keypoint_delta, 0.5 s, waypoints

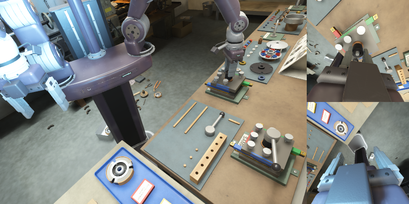R -349 283 340, 0 100 0, -99 0 -12, 94. L 279 491 688, -1 100 0, 8 0 -100, 33. Base. Camera 613, -11 67 74, 99 16 0

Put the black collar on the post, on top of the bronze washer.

R500500499499501501500500500 L500507500497499532502500467 B500500500
